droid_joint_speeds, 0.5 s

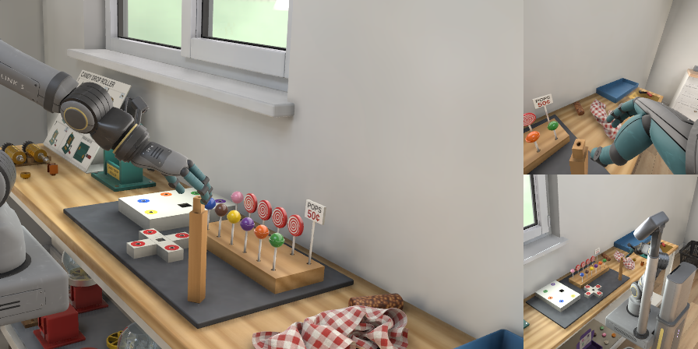R joints 22 -27 -29 139 10 15 22, 332 -258 230, 59 15 -79, 29 -96 3, 46, tips 13 10 104, 18 69 105, 3 69 105. Torso joints 456. Base. Camera -175 -1154 546, 56 78 -26, 82 -57 5

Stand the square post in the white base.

[-0.70, 0.00, -0.71, -0.11, 0.07, 0.16, -0.62, 0.42, 0.000, 0.000, 0.000, 0.000, 0.000, 0.000, 0.000, 0.000, 0.000, 0.000, 0.000, 0.000, 0.000]
